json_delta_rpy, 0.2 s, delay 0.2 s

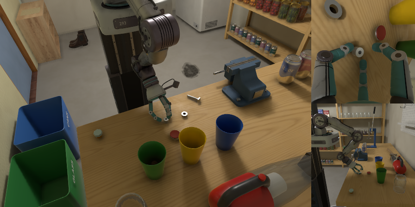R 337 40 30, 71 10 -70, 47 -80 36, 38, tips 0 -26 123, 22 13 123, -22 13 123. Camera 838 -158 609, -69 22 -69, 37 93 -7

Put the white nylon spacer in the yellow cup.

{}
